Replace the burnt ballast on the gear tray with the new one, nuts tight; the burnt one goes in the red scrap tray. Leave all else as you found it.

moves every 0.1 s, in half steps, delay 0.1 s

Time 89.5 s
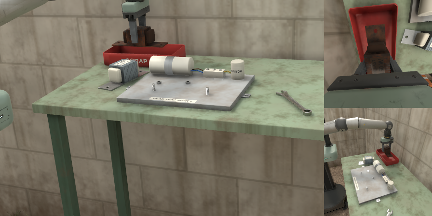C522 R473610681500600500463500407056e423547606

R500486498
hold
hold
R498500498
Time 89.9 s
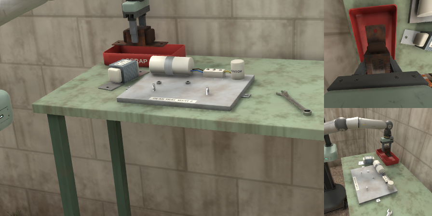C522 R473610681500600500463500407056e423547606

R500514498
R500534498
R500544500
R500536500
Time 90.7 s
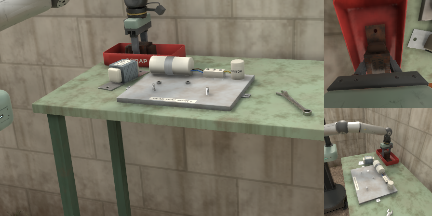C522 R474623681500600500463500407056e425552606

hold
hold
R500498500500500500512
hold
hold
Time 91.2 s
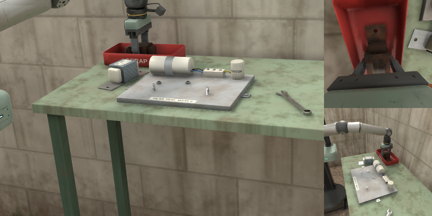C522 R474623681500600500462500407068e425552606

hold
hold
hold
hold
hold
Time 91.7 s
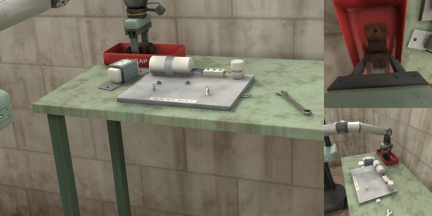C522 R474623681500600500462500407068e425552606

hold
R500502502
hold
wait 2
R500484500e502498494
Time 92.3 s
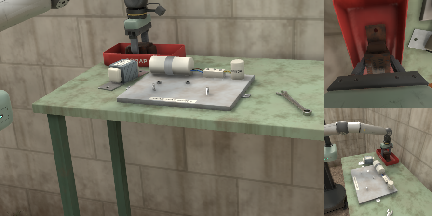C522 R474624681500600500463500407068e425552606

R500464500
R500440498
R498426498500504500500
R497440486500516500500
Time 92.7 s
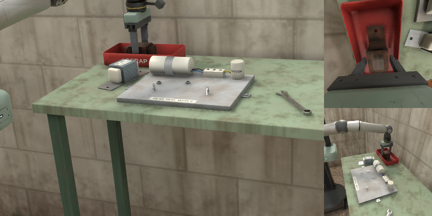C522 R474616681500600500462500407068e425550606

R493466472500532500500
R486486445500558500500
R481496425500584500505
R478498411500596502500
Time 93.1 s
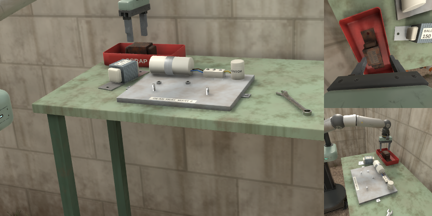C522 R472607675500600500439501421068e425538597

R476500409500602502505
R476500409500604502500e479428433
R478500409500602502500e473434441
R478500411498600502500e466438450
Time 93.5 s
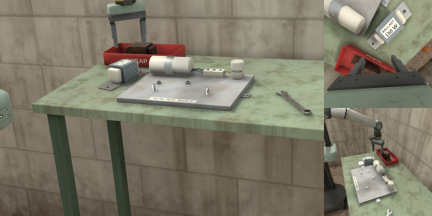C522 R467607654500600501401500486078e422520580

R478502419498592502500
R485514439500568500500
R492522462500542500500
R497516482500520502500
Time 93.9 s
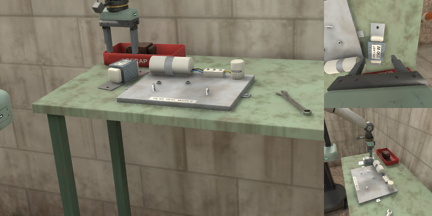C522 R462609637500600500414500550078e415508572

hold
R500500500498500500500
hold
R500500502500500500500
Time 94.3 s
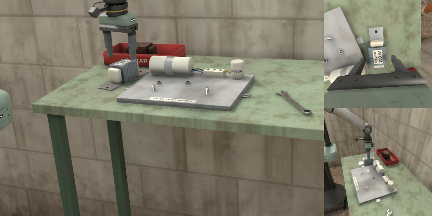C522 R462611635500600500419500558078e415508571

hold
R500500500
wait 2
R500512500
R502526500
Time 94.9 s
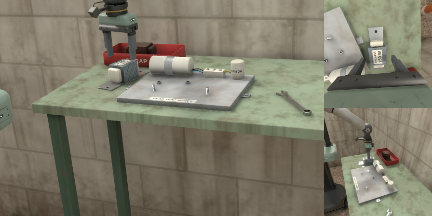C522 R462611635500600500419500558078e415508571

R504544500500502500500
R502556502
R500550502
R500532500
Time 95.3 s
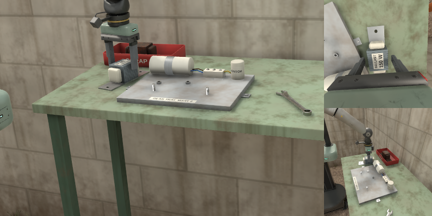C522 R462620635500600500419500559078e418512573

R500516500
R500508500
hold
hold
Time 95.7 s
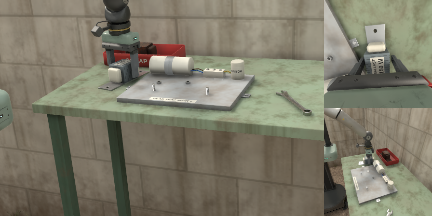C522 R462625635500600500419500559078e419514574

hold
R500500500500500500460
R500500500500500500460
R500500500500500500460
R500500500500500500490
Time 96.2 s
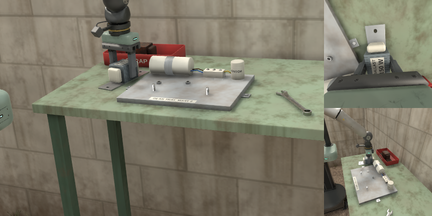C522 R462625635500600500419500559056e419514574

R500500500500500500490
R500500500500500500490
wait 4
R500484500
R500462500
R500422500
R502396500
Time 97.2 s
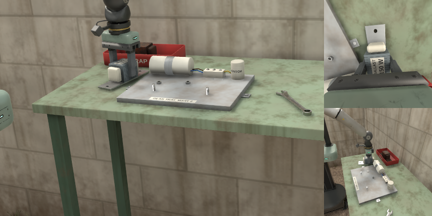C522 R462623635499600500419500559056e419513574

R508394494500492498500
R517416485500480498500
R530452467500464500500
R540478456500450500500
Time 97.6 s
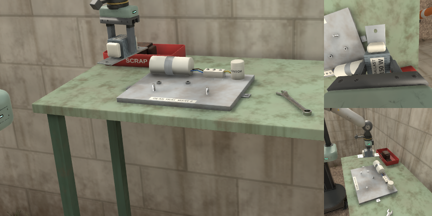C522 R464604633500600500415500552056e413506569

R549490446500444500500
R549490446502440500500e528520453
R549490446502438500500
R549490444500440498500
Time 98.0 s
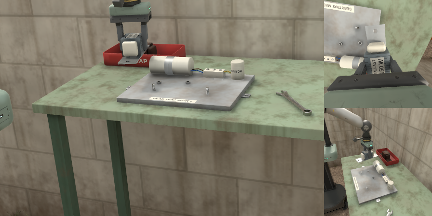C522 R474602622500600500401499512056e418509560

R547488446500440498500
R547490446500438500500
R549492444500440500500
R549490446500440498500
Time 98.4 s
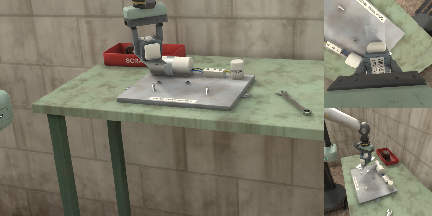C522 R485602610500600500406500465056e423514551

R547490446500438498500
R547498446500440500500
R546520448500442500500
R542540452500446500500
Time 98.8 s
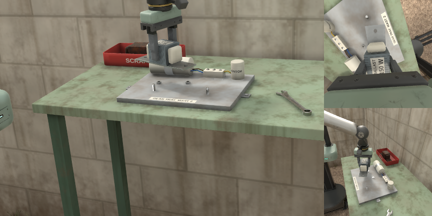C522 R496603598500600500433500426056e427521543

R530540465500460500500
R517528479500474498500
R506510492
R500496498500498500500
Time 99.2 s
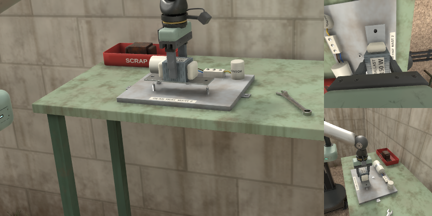C522 R503613589500600500460500409056e432529539

R498488502
R498488502
hold
hold
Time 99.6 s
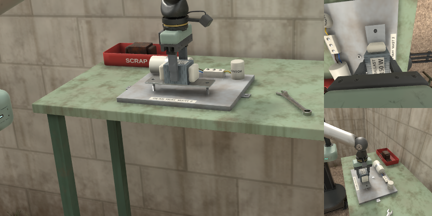C522 R503614589500600500460500408056e432530539

R498488500
hold
R498488500
R498488500
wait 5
R500496500500498500500
R500504500e506512494
R498508500e506512492
R498508500e502504498
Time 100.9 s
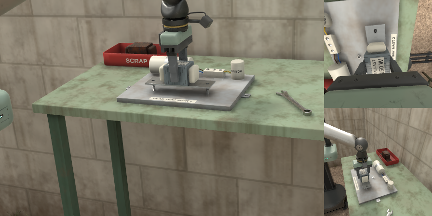C522 R503615589500600500461500408056e433531538

R498508500e502504500
R498512500e504506500
R498508498e502504500
R498500500e502502500
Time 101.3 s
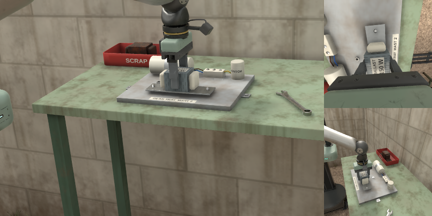C522 R503620589500600500461500408056e434534538

Re500498502
hold
hold
hold
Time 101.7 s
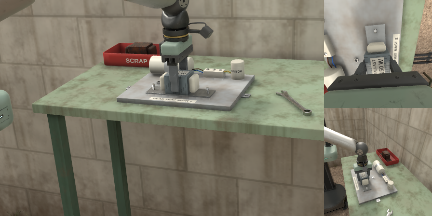C522 R503621589500600500461500408056e434534538

R500500500500500500514
hold
hold
hold
hold
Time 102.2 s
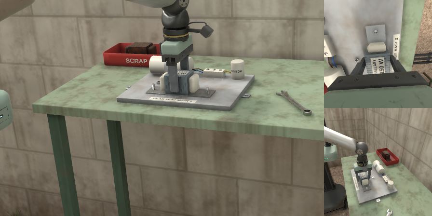C522 R503621589500600500461500408070e434534538

hold
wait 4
R500502500
hold
hold
